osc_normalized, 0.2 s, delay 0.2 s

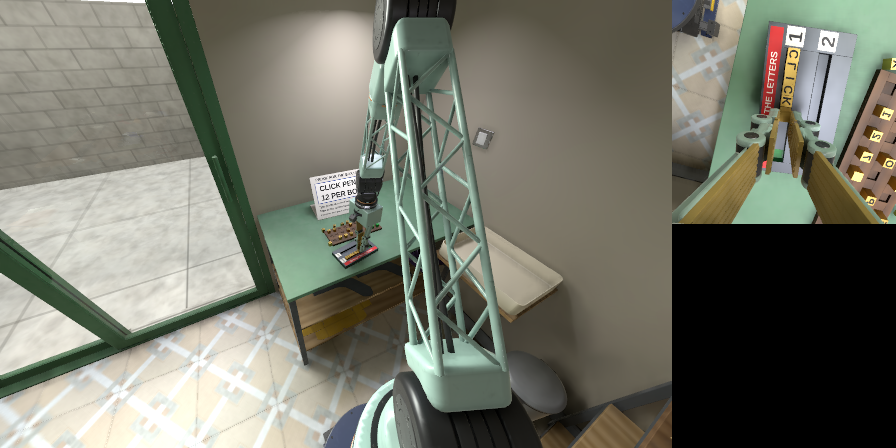R 659 -274 57, 0 0 -100, 99 13 0, 13. Base. Camera 56 171 804, 68 -35 -64, -46 -89 0

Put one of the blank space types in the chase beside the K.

[-0.003, 0.010, -0.027, 0.000, 0.000, 0.000, 1.00, 0.000, 0.000, 0.000]
